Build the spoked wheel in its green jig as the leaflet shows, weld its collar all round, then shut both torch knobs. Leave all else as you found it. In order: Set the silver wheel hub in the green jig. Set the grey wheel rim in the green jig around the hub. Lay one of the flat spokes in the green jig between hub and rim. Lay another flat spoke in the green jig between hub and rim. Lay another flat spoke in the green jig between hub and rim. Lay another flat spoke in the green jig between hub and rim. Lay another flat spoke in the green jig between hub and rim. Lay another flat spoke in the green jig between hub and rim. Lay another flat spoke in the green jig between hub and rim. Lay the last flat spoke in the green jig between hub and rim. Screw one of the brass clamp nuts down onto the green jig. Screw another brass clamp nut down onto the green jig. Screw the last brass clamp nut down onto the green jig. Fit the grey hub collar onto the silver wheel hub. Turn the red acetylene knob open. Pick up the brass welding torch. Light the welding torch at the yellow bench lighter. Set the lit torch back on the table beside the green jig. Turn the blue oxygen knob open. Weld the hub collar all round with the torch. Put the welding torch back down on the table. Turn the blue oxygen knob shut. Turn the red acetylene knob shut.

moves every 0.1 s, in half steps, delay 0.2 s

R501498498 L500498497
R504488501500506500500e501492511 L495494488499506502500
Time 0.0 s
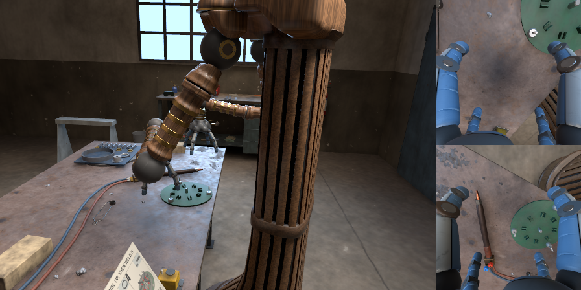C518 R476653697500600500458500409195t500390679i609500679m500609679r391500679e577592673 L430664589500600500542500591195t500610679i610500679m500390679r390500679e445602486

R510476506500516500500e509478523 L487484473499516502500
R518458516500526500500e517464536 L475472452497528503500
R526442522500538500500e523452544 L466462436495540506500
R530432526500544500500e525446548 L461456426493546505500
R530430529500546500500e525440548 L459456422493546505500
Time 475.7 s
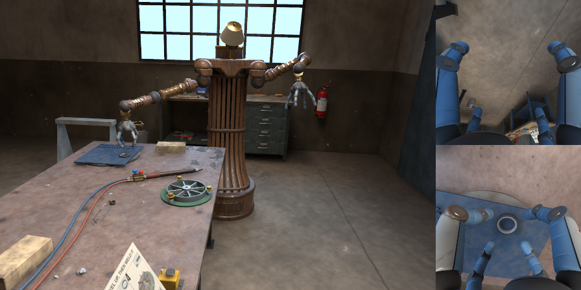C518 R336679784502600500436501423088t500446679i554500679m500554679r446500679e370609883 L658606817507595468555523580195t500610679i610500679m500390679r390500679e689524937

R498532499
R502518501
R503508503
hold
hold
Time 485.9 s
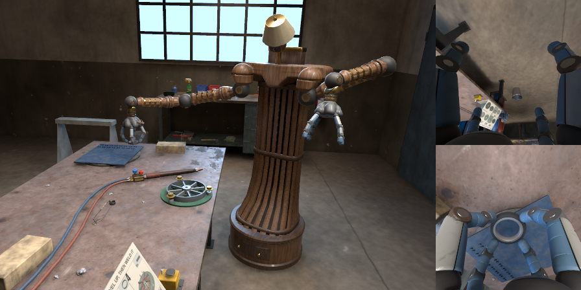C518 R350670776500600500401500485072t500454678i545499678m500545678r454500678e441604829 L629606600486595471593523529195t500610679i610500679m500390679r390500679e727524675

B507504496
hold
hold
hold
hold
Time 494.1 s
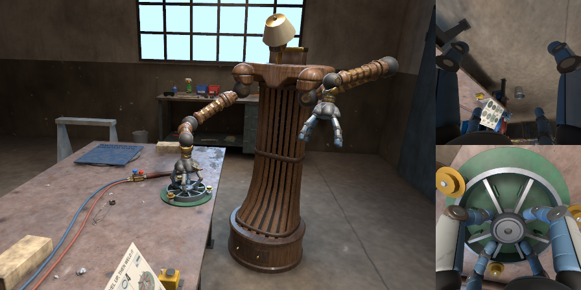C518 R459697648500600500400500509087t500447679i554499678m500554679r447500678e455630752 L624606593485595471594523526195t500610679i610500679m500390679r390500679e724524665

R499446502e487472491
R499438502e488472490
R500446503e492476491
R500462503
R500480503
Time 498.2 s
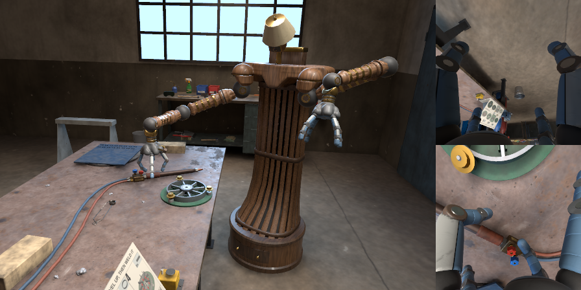C518 R403685679501600500402501482075t500446679i646500658m500541673r357500661e441615777 L623606593485595471594523526195t500610679i610500679m500390679r390500679e724524665

R446502532500494500500t500511487m500496498e494484500
R447502531500492500500t500511489
R454500526499494502500t500507497i499500500m500496498
R463500521500496503500t500500503i497500503m500493497r499500499
R480498514t500496502i501500499m500499500r497500497
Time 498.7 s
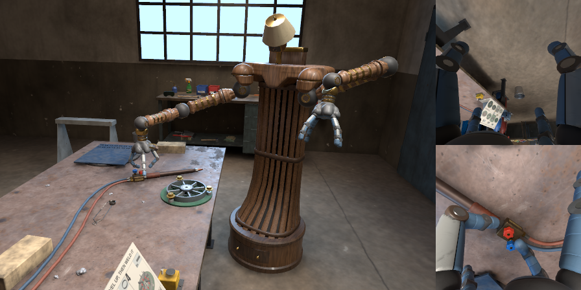C518 R388685688501600500403501475046t500465666i646500658m500531663r357500661e439612779 L623606593485595471594523526195t500610679i610500679m500390679r390500679e724524665

Rt500500496i501500499
Rt500504495
Rt500501498
Rt500502499i502500498m500496498r498500498
Rt500500499i504500496m500501500r496500496
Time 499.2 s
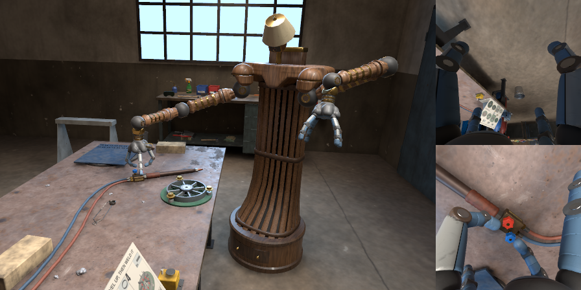C518 R383686691500600500404500473042t500467663i643500661m500529662r358500661e439612779 L623606593485595471594523526195t500610679i610500679m500390679r390500679e724524665

Rt500500499m500499499r496500496
R503498500t500502500m500503501r497500497
hold
Rr497500497
Rr497500497
Rr497500497
R502508501r497500497
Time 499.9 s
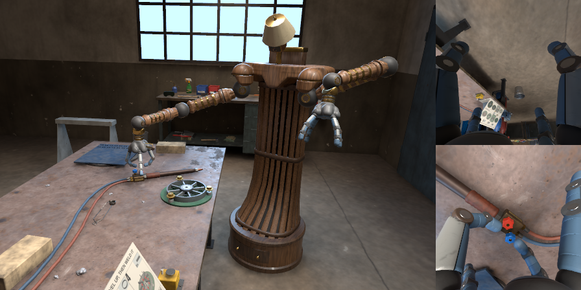C518 R383686691500600500404500473040t500470663i641500662m500530662r361500664e439612779 L623606593485595471594523526195t500610679i610500679m500390679r390500679e724524665

R503524503
R503534503r495500496
R502534501
R502532501e505508488
R503528503r495500496
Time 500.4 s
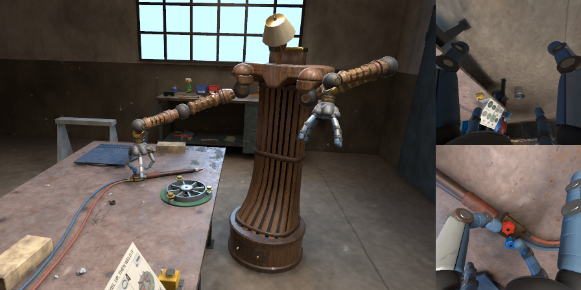C518 R383691691500600500404500473040t500470663i641500662m500530662r362500664e440614779 L623606593485595471594523526195t500610679i610500679m500390679r390500679e724524665

R500518503r495500496
R500508503
hold
R502498501t500503500m500498500
Rt500508500m500492500
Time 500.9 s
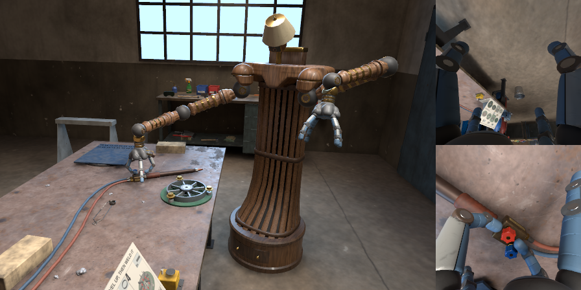C518 R383697691500600500404500473040t500470663i641500662m500530662r356500659e441616778 L623606593485595471594523526195t500610679i610500679m500390679r390500679e724524665

Rt500511500m500488500
Rt500501499m500498499
Rt500503498i503500497m500495497r501500500
Rt500504496i499500501m500494495r504500503
Rt500508497i495500504m500490495r507500506
Ri494500505r507500505
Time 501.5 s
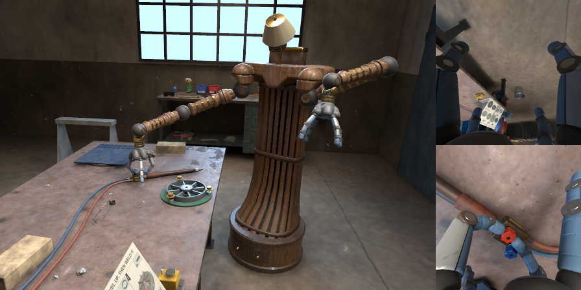C518 R383697691500600500404500473026t500477662i641500662m500522662r357500660e441616778 L623606593485595471594523526195t500610679i610500679m500390679r390500679e724524665

Ri493500505r505500504
Ri494500504r505500503
Ri496500503r506500504
R500498503500492500500
R500498503500458500500i502500499r506500503
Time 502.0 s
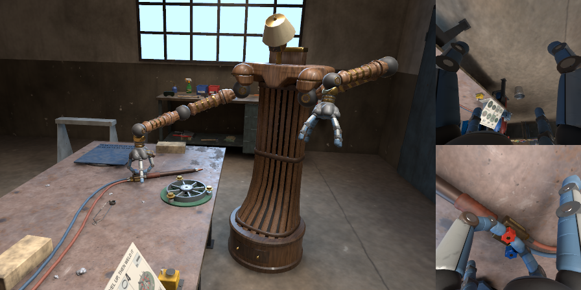C518 R384697691500600500404500473020t500480662i630500670m500520661r368500669e441616778 L623606593485595471594523526195t500610679i610500679m500390679r390500679e724524665

R500498503500424500500
R500498500500410500500e495484493
R500498500500406500500r505500503
R500498503500406500500r506500503
R500498503498406499500e495484493
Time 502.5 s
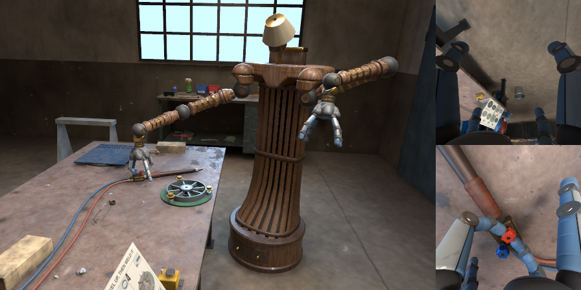C518 R384697691500600500428500431020t500480662i629500671m500520661r376500673e440614778 L623606593485595471594523526195t500610679i610500679m500390679r390500679e724524665

R502500501500406500500
R502500501500406500500r502500501
R502498501500408500500e497488492
R502498501500414500500t500504497m500495497r502500501
R500498503500446500500t500501499m500498499r500500499
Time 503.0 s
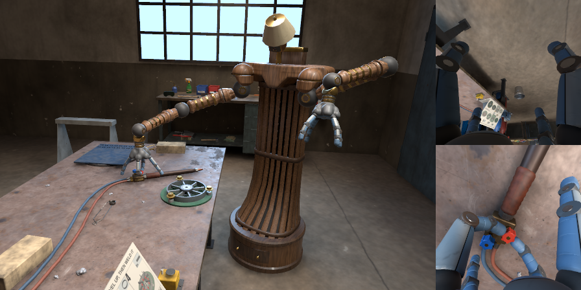C518 R384697691500600500510500401020t500480662i629500671m500520661r382500676e439611778 L623606593485595471594523526195t500610679i610500679m500390679r390500679e724524665

Rt500499500m502500500r499500499
Rt500498500m502501500
R502500501t500498500m502502500
R502500501500500500500t500498500m501502500
Rt500494500i503500498m501506500r494500498
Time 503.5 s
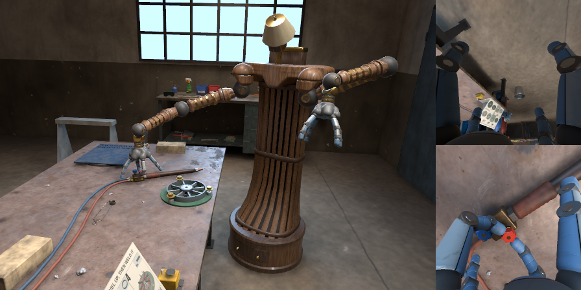C518 R383697691500600500550500413022t500479662i629500671m499521662r383500676e438610779 L623606593485595471594523526195t500610679i610500679m500390679r390500679e724524665

Rt500493500i509500494m500507500r486500492
Ri508500494m500506501r483500490
Rt500497501r484500489
Ri505500496r486500490
Ri505500496r489500492
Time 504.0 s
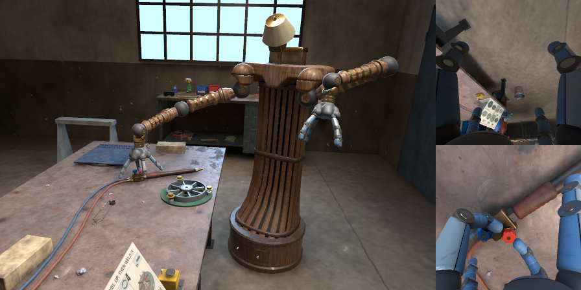C518 R383697691500600500550500413037t500472662i635500667m500528662r371500670e438610778 L623606593485595471594523526195t500610679i610500679m500390679r390500679e724524665

Rr493500494
Ri505500496r497500497
Ri505500496r498500498
R502496501i505500496r497500497
R502484501i505500495r497500497
